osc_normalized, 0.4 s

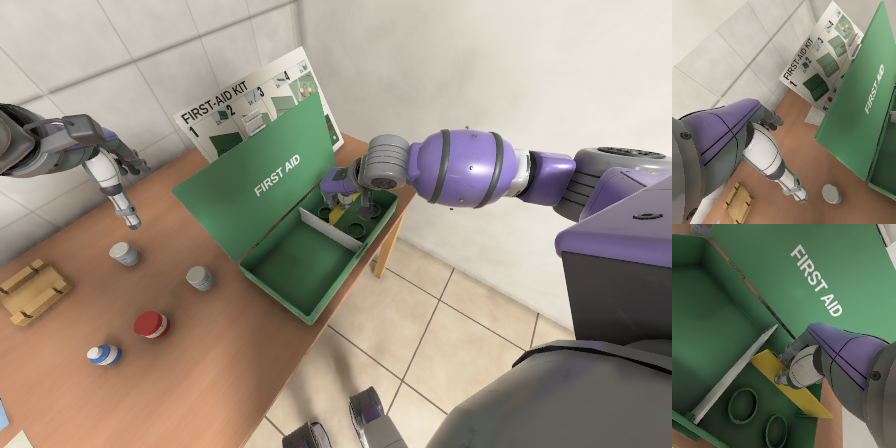R 476 -204 79, 10 -21 -97, 81 58 -4, 0, tips 16 40 125, 23 55 125, 7 53 125, -10 43 55. L 498 139 264, 1 0 -100, -100 9 -1, 96, tips 15 12 123, 21 -106 124, 4 -106 125, -13 -107 122. Base. Head -25 55. Camera 134 -31 546, 52 -24 -82, -42 -91 0

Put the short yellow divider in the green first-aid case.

[0.000, -0.001, -0.060, 0.000, 0.000, 0.000, 0.99, 0.000, 0.000, 0.000, 0.000, 0.000, 0.000, 0.000, 0.000, 0.000, 0.000, 0.000, 0.000, 0.000, 0.000, 0.000, 0.000, 0.000, 0.000, -1.00, 0.000, 0.000, 0.000, 0.000, 0.000, 0.000, 0.000, 0.000, 0.000, 0.000, 0.000, 0.000, 0.000, 0.000, 0.000, 0.000, 0.000]
